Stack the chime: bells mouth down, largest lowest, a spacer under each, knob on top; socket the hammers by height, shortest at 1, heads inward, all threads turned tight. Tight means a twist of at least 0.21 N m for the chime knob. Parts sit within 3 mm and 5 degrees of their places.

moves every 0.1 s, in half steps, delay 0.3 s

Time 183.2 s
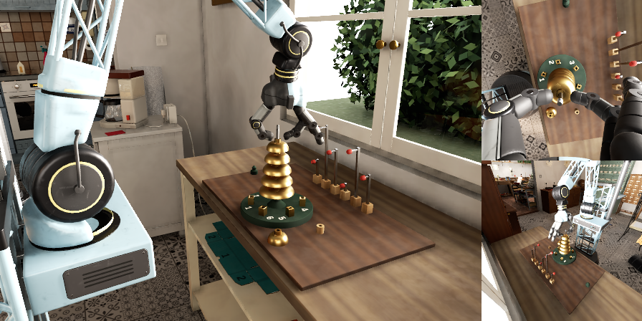C519 R521575500493597525598503518030t500472658i530618663m500526660r470618662e446444430

R500492497
R504488487
R510486471501500499500r500501499
R521494454506500497500r500502498
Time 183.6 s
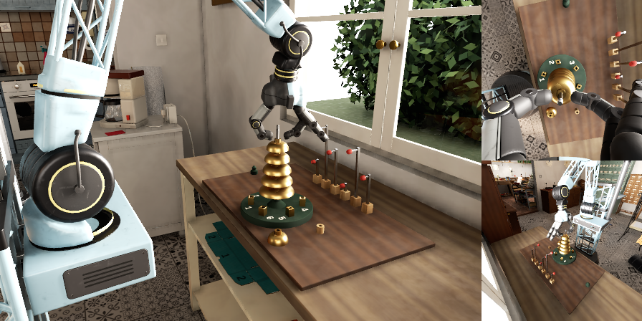C519 R521574500493597525598503518031t500472657i530625657m500526660r470624658e446444429

R532514439510500495500
R541540435515500495500
R544562435517500496500r500503497
R546576439518502498500
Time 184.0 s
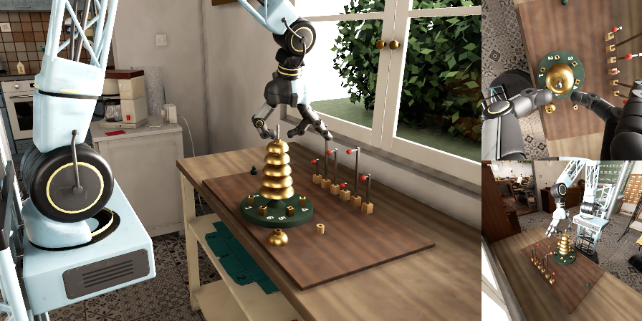C519 R525573492495596529598500518031t500472657i530625657m500526660r470623659e445443426

R549586441518500498500
R546590444518500498500
R545592446518500498500
R542594449518498498500e600544486
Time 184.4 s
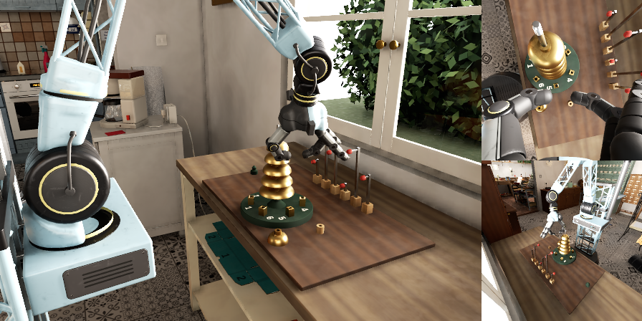C519 R533585482496592539598497518031t500472657i530625657m500526660r470623659e452445425

R545594451518498498500
R541586456517498496500
R531570463513500498500
R520548475510500498500
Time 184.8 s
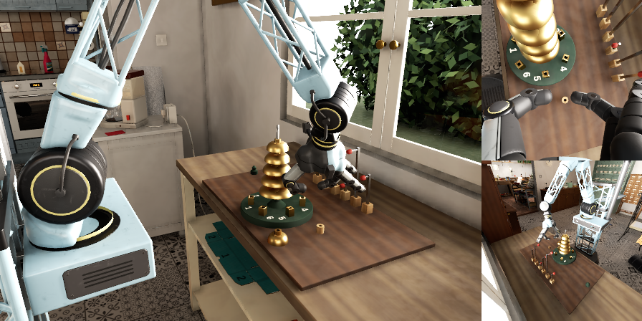C519 R543606470497586551598493518031t500472657i530625657m500526660r470622659e476455422

R512528487
R505514494
R501504499501500499500
R500502500
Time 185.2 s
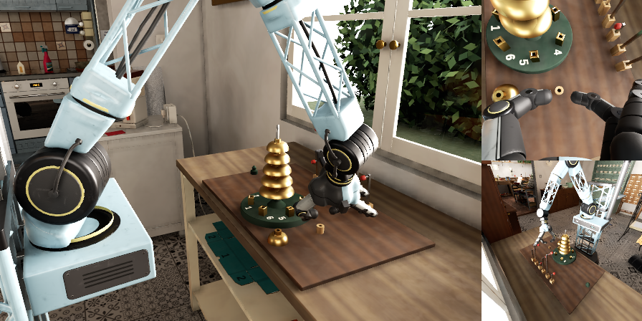C519 R548617465497582558598491518031t500472657i530625657m500526660r470622659e489463417

hold
hold
hold
R499510504
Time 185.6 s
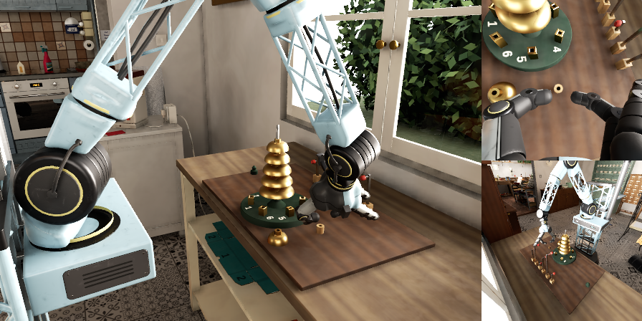C519 R549618465498581558598490518031t500472657i530625657m500526660r470622659e490463416

R498520509
R496534516
R495540517
R496538516
R498530511
